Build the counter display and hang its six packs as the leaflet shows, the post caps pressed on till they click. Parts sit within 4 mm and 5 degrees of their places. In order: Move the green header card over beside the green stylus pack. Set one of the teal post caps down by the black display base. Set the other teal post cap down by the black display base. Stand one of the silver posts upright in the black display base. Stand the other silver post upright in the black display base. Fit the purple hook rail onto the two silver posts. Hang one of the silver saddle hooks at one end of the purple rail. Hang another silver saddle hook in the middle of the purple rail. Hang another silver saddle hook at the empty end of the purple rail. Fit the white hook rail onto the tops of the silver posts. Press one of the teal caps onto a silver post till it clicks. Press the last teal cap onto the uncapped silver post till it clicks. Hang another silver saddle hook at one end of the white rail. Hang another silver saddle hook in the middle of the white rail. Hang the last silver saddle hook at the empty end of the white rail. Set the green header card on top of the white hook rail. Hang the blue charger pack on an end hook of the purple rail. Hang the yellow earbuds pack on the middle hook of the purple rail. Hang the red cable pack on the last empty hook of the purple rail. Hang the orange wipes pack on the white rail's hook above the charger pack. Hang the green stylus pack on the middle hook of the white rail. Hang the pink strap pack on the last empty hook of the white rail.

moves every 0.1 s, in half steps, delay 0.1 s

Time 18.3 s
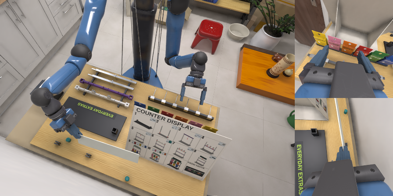C562 R430689300545577455470466411002e423663401 L564688346484550415402500518094e554716446

B485466499
B488473500
B492481500
B496489499
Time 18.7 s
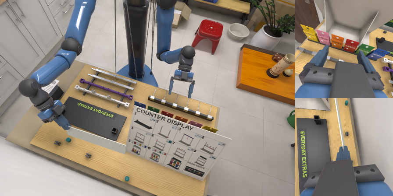C562 R416689309545577455470465411002e408663411 L551688355484550415402500519094e540716455

hold
hold
hold
hold
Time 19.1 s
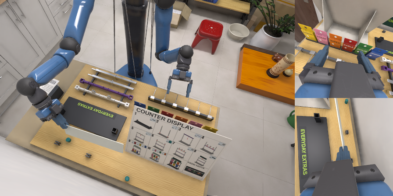C562 R415690310545577455470466411002e406663412 L550688355484550415402500519094e538716456

hold
hold
hold
hold
